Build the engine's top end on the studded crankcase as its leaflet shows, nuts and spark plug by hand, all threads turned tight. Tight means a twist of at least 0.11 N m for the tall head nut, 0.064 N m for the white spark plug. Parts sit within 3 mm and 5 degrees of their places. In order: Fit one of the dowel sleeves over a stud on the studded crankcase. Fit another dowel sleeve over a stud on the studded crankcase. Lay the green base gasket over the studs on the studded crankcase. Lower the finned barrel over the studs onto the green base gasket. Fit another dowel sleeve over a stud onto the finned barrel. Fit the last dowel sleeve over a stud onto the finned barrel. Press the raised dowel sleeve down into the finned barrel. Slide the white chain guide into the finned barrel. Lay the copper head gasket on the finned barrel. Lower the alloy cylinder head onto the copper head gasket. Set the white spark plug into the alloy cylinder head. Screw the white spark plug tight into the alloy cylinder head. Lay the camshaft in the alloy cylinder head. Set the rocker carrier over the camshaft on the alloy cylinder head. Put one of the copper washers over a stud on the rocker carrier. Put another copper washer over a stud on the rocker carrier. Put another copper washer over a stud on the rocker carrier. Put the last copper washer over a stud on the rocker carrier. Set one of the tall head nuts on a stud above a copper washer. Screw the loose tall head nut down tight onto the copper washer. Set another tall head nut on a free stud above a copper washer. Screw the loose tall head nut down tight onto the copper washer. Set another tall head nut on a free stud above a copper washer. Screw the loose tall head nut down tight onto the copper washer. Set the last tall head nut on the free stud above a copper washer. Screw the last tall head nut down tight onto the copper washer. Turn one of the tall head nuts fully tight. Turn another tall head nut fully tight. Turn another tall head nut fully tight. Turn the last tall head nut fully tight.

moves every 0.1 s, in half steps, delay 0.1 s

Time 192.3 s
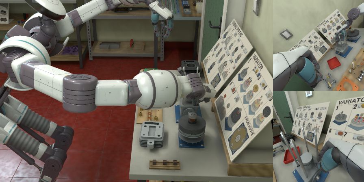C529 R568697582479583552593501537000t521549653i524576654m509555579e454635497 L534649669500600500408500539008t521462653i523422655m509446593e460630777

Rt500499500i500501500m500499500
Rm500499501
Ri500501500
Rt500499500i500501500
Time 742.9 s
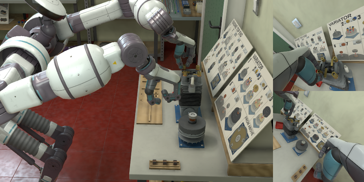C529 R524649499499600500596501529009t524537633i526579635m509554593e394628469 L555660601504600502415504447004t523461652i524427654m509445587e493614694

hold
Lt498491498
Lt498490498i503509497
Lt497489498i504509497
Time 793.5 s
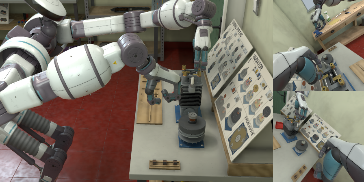C529 R524648499499600500596500529009t524537633i526579635m509554593e394628469 L568655586499600495499505600010t524457652i535425654m507429653e498638689

L493498507500462500500t498503501i499499501
L492500510500462500500m501496501
L489500508500462500500t499502501e492488553
L489498508498462500500e491482549
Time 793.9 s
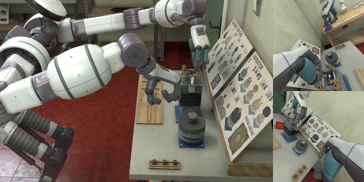C529 R524649499499600500596501529009t524537633i526579635m509554593e394629469 L567655588501600496471504596017t522460653i534423655m509424654e498637700

L489500508498462500500i500499500e492480540
L489500508500462500500
L489500508500462498500
L490502510500462500500
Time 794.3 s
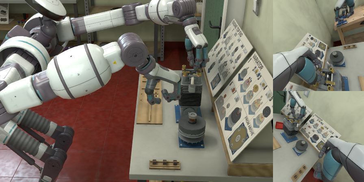C529 R524649499499600500596501529009t524537633i526579635m509554593e394628469 L564655590502600495442505581018t522461654i534423655m509423654e496631710

L491500508500462500500
L491498508500462500500
L489500508500462500500e491466508
L489498508500462500500
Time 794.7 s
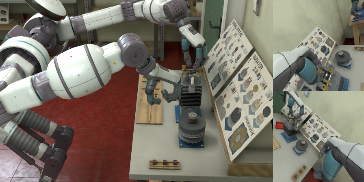C529 R524649499499600500596501529009t524537633i526579635m509554593e394628469 L562655592502600496423505564018t522461654i534422655m509423654e494628713

L489498508502462498500
L491502508502460500500
L491500506500462500500
L489500506500462500500
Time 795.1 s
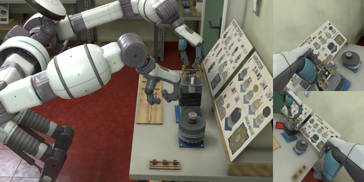C529 R524649499499600500596501529009t524537633i526579635m509554593e394628469 L560655594504600497408505539018t522461654i534422655m509423654e493622713

L489498508502462500500e494472483
L489498508502462500500e495470476
L489500506502462500500e497476474
L491498506502462500500e498480470
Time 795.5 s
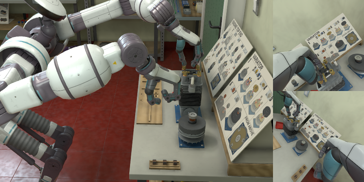C529 R524648499499600500596501529009t524537633i526579635m509554593e394628469 L558655596504600498401505512018t522461654i534422655m509423654e492617710

L491500508502462502500e498482470
L491500508502462502500e498482468
L489498506502462500500e497480466
L489500506502462500500
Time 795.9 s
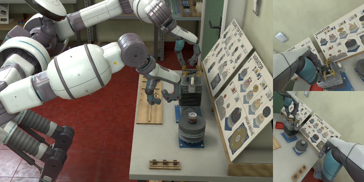C529 R524649499499600500596501529009t524537633i526579635m509554593e394628469 L556655597504600499402504483018t522461654i534422655m509423654e492613704

L489500506502462500500
L491502508502462502500
L491500506500462502500
L493500504500470502500
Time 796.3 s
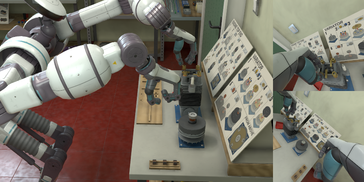C529 R524649499499600500596501529009t524537633i526579635m509554593e394628469 L554655599504600501410504456018t522461654i534422655m509423654e491611697

L494500501502486500500
L498500500
hold
L500500500500500502500
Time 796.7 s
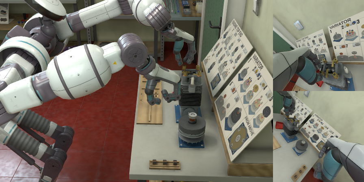C529 R524649499499600500596501529009t524537633i526579635m509554593e394628469 L553655600505600501415505447018t522461654i534422655m509423654e492611694

L500500500
hold
L500506500e498496500
L502520500e500500500
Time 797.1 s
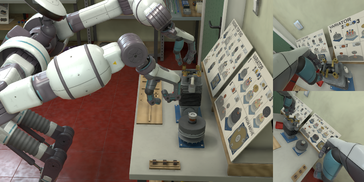C529 R524649499499600500596501529009t524537633i526579635m509554593e394628469 L553655600504600501415504447018t522461654i534422655m509423654e491610693

L502528500e504512501
L502526500e506516501
L500518500e502506502
hold
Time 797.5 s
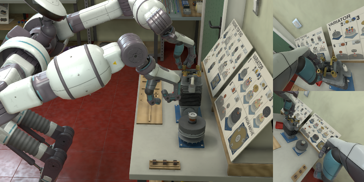C529 R524649499499600500596501529009t524537633i526579635m509554593e394629469 L554660599504600502415504447018t522461654i534422655m509423654e492612694

L498502500502502500500
L500500500
L502500500500500500500
Lt500495500i500504500m500503501
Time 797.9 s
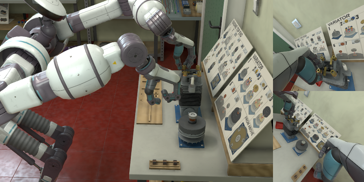C529 R524649499499600500596501529009t524537633i526579635m509554593e394628469 L554661600504600502415505448018t522461654i534422655m509423654e492612694

L500500500t500494500i500506500m500504501
Lt500494500i499506500m500505500
Lt500494500i499506500m500506500
Lt500498499i500502499m500501499
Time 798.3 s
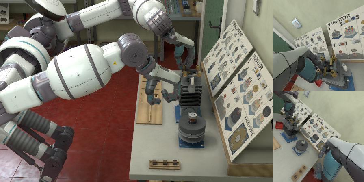C529 R524649499499600500596501529009t524537633i526579635m509554593e394628469 L554660600504600502415505447009t522456654i534428655m509427655e492612694

Lt500491497i499505498m500504498
Lt501482493i498509496m499508495
Lt502476491i498511496m499511495
Lm499511495
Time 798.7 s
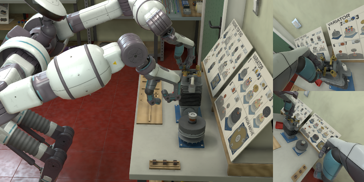C529 R524649498499600500596501529009t524537633i526579635m509554593e394628469 L554661599504600502415504447005t521454653i534430654m509428654e492612694

Lm499511495
hold
hold
L500498502500516500500
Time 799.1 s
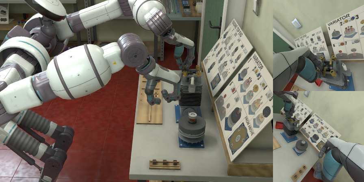C529 R524649498499600500596501529009t524537633i526579635m509554593e394628469 L553661599504600502415504448002t521453653i534432654m508429654e492612694

L500498502500530500500
L501498504500536500500
L501498504500538500500
L501500504500538500500
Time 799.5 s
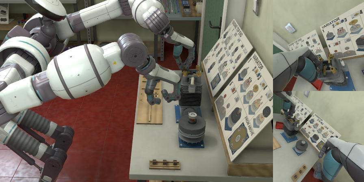C529 R524649499499600500596501529009t524537633i526579635m509554593e394628469 L553661600504600502406505467002t523453653i534432654m508430654e492613699

L501500504498538500500e497510547
L501498504498538500500
L501498504500540500500
L502500502500540500500t498480492e496512542
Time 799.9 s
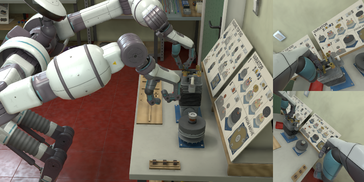C529 R524649499499600500596500529009t524537633i526579635m509554593e394629469 L553661600505600500400505494001t525452653i534431654m508431653e492615709

L502500502498538500500
L501500504498538502500
L503500504500538502500
L502500502500538500500t496481492i497510496m500507497
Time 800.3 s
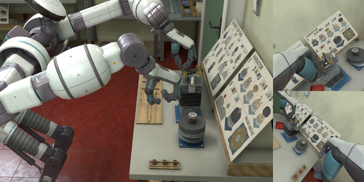C529 R524649499499600500596500529009t524537633i526579635m509554593e394629469 L553661600504600499403504522001t525452652i534431654m508431653e491619717

L502500502498540500500e498518529
L503500504498540500500
L502500502500538500500
L502500502500538500500
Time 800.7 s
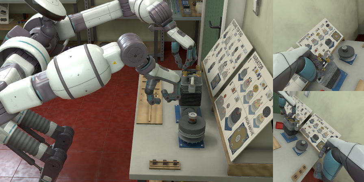C529 R524649499499600500596501529009t524537633i526579635m509554593e394628469 L553661601504600498415505552001t525452652i534430654m508431653e491624724

L502500502500540500500t495481492
L502500502498540502500
L502500502498538502500e502524510
L502500502500528500500t494481492
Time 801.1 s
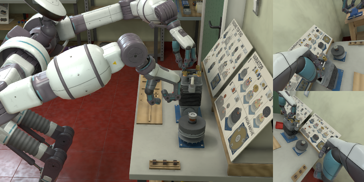C529 R524649499499600500596501529009t524537633i526579635m509554593e394628469 L553661601503600497430504571001t525452652i534430654m508431653e491629726

L502498500500518500500
L502500500500514500500
L502500500500514500500t493481492m501506497
L502500500500514500500
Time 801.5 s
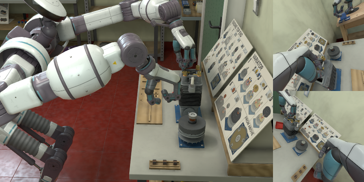C529 R524648499499600500596501529009t524537633i526579635m509554593e394629469 L553661601503600496440505580001t525452652i534430654m508432653e492631726

L500500500500498500500
Lt492481492m500505497
hold
L500500498500500500500
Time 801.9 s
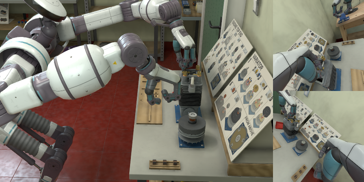C529 R524649499499600500596501529009t524537633i526579635m509554593e394629469 L553661601503600496440505580002t523452652i534429654m508431653e492632727

hold
L500500500500504500500
L502500500500514500500
L502500500500522500500
L502500500500516500500t493482493
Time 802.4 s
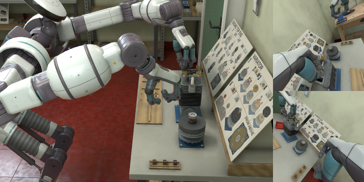C529 R524648499499600500596501529009t524537633i526579635m509554593e394629469 L554661601503600496447505584002t523452652i534429654m508431653e492634726

hold
hold
L500500500500512500500
L500500500500522500500
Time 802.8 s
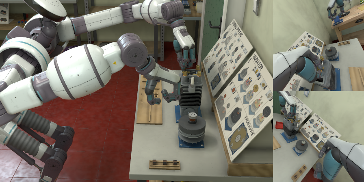C529 R524648499499600500596501529009t524537633i526579635m509554593e394629469 L554661601503600496451505587002t521452652i534429654m508430653e492635726

L500500500500518500500
L500500498
hold
hold
L500500498500512500500e503502493
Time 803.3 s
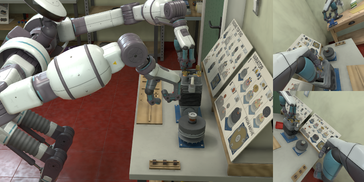C529 R524649499499600500596501529009t524537633i526579635m509554593e394629469 L554661601502600495458505590002t521452652i534429654m508430653e493637725

L500500500500522500500
L500500500500518502500
hold
hold
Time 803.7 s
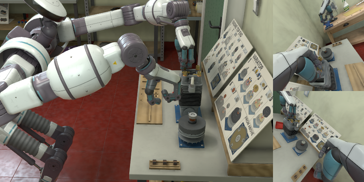C529 R524649499499600500596501529009t524537633i526579635m509554593e394629469 L554661602501600495467505594002t521452652i534429654m508431653e494638724

L500500498500512500500
L500500500500522500500
L500500500500518500500
hold
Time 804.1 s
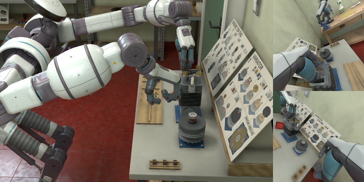C529 R524649499499600500596501529009t524537633i526579635m509554593e394629469 L554661602501600495476505597002t521452652i534429654m508431653e494640722

hold
Lt495486495i498509497m500504499
Lt498495498i499503499m500502499
Lt500501500i500499500m500499500
hold
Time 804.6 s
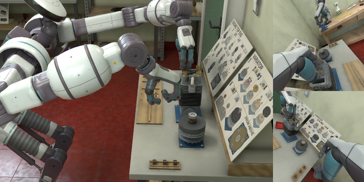C529 R524649499499600500596501529009t524537633i526579635m509554593e394629469 L554661602501600495477505597003t522453653i534428655m508430654e494640722

Lt500501500m500499500
Li500500499m500498500
Lt499503500i500498500m500496500
Lt499506500i500495500m501493501
Lt499506500i499495500m501492501
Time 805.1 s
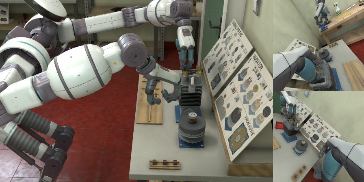C529 R524649499499600500596501529009t524537633i526579635m509554593e394629469 L554661602501600495478505597009t522456653i534426654m508428653e494640722

Lt500504500i499497500m502493501
Li499500500m501497500
Li500501500m500501500
hold
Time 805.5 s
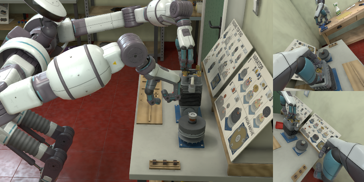C529 R524649499499600500596501529009t524537633i526579635m509554593e394629469 L554661601501600495478505597019t521461653i533422654m509420654e494640722

Lm500502500
hold
Re496490499 L500496500e498490500
L504480499500498500500
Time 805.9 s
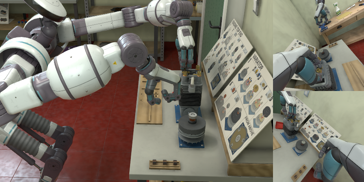C529 R524649499499600500596501529009t524537633i526579635m509554593e394629469 L554661601501600495478505597018t521461653i533423654m509422654e494640722

L506464499500492500500
L506474499500478500500
L508486498500468500500
L508496498500462500500
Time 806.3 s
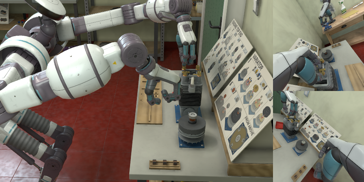C529 R524649498499600500596501529009t524537633i526579635m509554593e394628469 L555655601501600495467505594018t521461653i533423654m509422654e494636721

L508498498500462498500e492470512
L508498498500462498500e492470510
L510500500500462498500e493472506
L510500498500462498500e496474499
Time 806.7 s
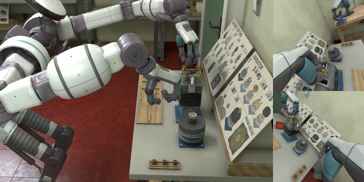C529 R524649499499600500596501529009t524537633i526579635m509554593e394628469 L557655601502600496442504581018t521461653i533423654m509422654e492630724

L510500498500462500500e495470495
L510500498500462500500e496472491
L512500498500460498500
L510502498502460498500
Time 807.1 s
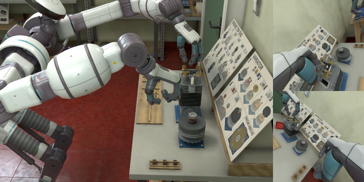C529 R524649499499600500596501529009t524537633i526579635m509554593e394628469 L559655601503600496421504561018t521461653i533423654m509422654e491624722

L509498496502462498500
L507500496500464500500
L510498498500462500500
L510500498502462500500e500474467
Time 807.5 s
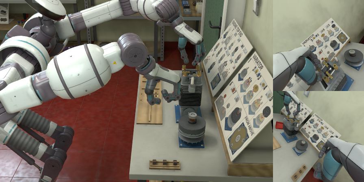C529 R524649499499600500596501529009t524537633i526579635m509554593e394628469 L562655600504600497406504533018t521461653i533423654m509422654e491619717

L509500496502462498500e499472465
L509498496502462498500e500476461
L509500496502462500500e500480459
L510502498502462500500
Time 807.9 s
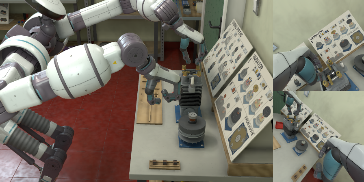C529 R524649499499600500596501529009t524537633i526579635m509554593e394627469 L564655600505600499400505508018t521461653i533423654m509422654e491615711

L512500498502462500500
L509498496500462500500
L509500496500462500500
L509500496502462500500e499488447
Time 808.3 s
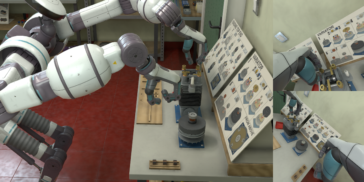C529 R524649499499600500596501529009t524537633i526579635m509554593e394628469 L566655599504600500402504480018t521461653i533423654m509422654e492613702

L510500498502462500500e498486447
L509500496502462500500
L509502496502466500500
L505502497502478500500
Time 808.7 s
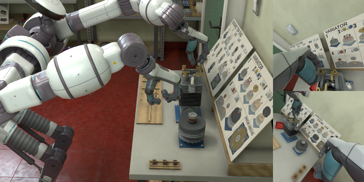C529 R524649499499600500596501529009t524537633i526579635m509554593e394628469 L568655599504600501412504453018t521461653i533423654m509422654e492611691

hold
L500500502
hold
L500502500
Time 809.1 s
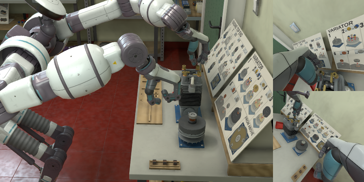C529 R524649499499600500596501529009t524537633i526579635m509554593e394628469 L569655599504600502415505447018t521461653i533423654m509422654e492611686

L500512500
L502524500
L502526502
L502520502
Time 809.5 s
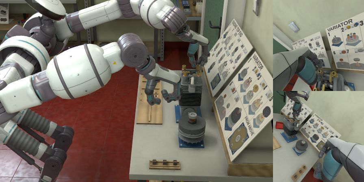C529 R524649499499600500596501529009t524537633i526579635m509554593e394628469 L569659599504600502415505447018t521461653i533423654m509422654e492613687

L500510502
hold
hold
hold
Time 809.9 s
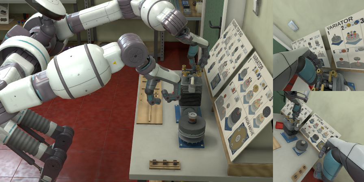C529 R524649499499600500596501529009t524537633i526579635m509554593e394628469 L569661599504600502415505447018t521461653i533423654m509422654e493614687

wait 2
Lt500498500i500503500m500503500
Lt500497500i500504500m500504500
Li500505500m500505500
Lt500497500i500505500m500505500
Lt500497500i500502500m500505500
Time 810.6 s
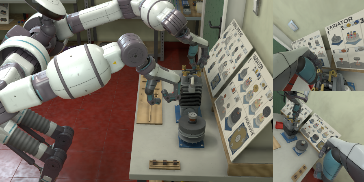C529 R524649499499600500596501529009t524537633i526579635m509554593e394628469 L569661599504600502415505447012t521458653i533426655m509426654e493614687

Li500499499m500505500
Lt500497499i500503499m499501499
L500500498t501489497i499508498m499504497
Lt501489496m499505497
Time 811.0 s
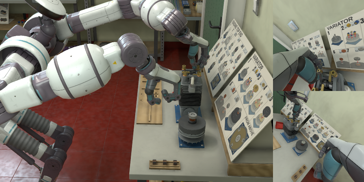C529 R524649499499600500596501529009t524537633i526579635m509554593e394628469 L569660599504600502415505447009t521457653i534427654m509429655e493614687

Lt502487496i498508497m500506497
Lt502487496m500506497
Lt502487496i498508497m500507497
hold
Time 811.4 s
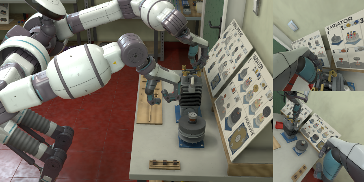C529 R524649499499600500596501529009t524537633i526579635m509554593e394628469 L569661599504600502415505447005t522455652i534430654m509430653e493614687

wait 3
L500498498
hold
Lt500486495i499508497
Lt500483494i498509497m499507497
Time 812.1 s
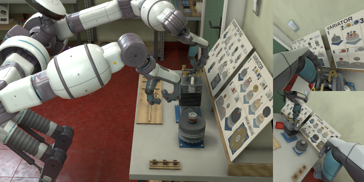C529 R524649499499600500596501529009t524537633i526579635m509554593e394628469 L569661599504600502415505447004t522455652i534430654m509431654e493614687

Lt501481493i498510496m499508496
L500498498500504500500t501481493i498510497m499509496
L500498500500516500500t501483494i498509497m500508496e498494521
L500498500500530500500t501481493i498510497m500509496
L500498502500536500500t500484494i498508497m500508496
